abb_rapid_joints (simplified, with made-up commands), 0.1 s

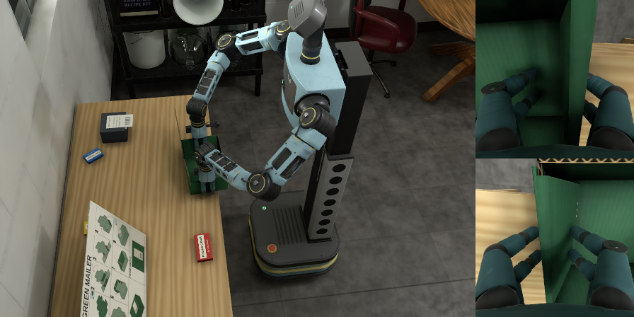R joints 61 30 -92 87 65 -72 -34, 452 -103 821, 0 2 -100, -9 100 2, 36, tips 19 -26 130, 19 26 131, -19 26 131, -19 -24 130. L joints 45 28 -75 86 52 -78 -33, 437 103 797, 0 -2 -100, -1 100 -2, 41, tips 19 29 131, 19 -28 131, -19 -29 131, -19 30 131. Torso joints 777. Base. Camera 469 1278 2395, -8 -63 -77, -99 12 1
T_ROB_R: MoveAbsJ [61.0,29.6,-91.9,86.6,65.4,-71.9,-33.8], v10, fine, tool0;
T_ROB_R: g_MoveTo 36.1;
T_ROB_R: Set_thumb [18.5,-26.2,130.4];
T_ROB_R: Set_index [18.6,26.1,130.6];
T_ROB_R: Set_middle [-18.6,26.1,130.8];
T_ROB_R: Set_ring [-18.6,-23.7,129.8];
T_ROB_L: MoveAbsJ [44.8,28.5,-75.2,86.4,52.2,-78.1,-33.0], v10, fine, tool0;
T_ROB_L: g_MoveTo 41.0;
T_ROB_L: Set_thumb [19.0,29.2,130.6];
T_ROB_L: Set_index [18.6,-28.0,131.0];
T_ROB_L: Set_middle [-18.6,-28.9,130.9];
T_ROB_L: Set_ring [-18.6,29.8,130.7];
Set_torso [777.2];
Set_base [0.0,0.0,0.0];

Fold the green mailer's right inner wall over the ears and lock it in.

T_ROB_R: MoveAbsJ [60.7,28.9,-92.4,85.1,64.7,-72.0,-34.0], v60, fine, tool0;
T_ROB_R: g_MoveTo 24.6;
T_ROB_R: Set_thumb [18.5,-22.2,129.4];
T_ROB_R: Set_index [18.6,17.1,128.6];
T_ROB_R: Set_middle [-18.6,16.1,128.8];
T_ROB_R: Set_ring [-18.6,-17.7,128.8];
T_ROB_L: MoveAbsJ [44.7,27.8,-76.1,85.2,51.1,-78.2,-32.9], v50, fine, tool0;
T_ROB_L: g_MoveTo 25.7;
T_ROB_L: Set_thumb [19.0,28.6,130.5];
T_ROB_L: Set_index [18.6,-20.9,131.0];
T_ROB_L: Set_middle [-18.6,-32.2,131.9];
T_ROB_L: Set_ring [-18.6,29.6,130.4];
Set_base [0.0,-0.2,0.0];
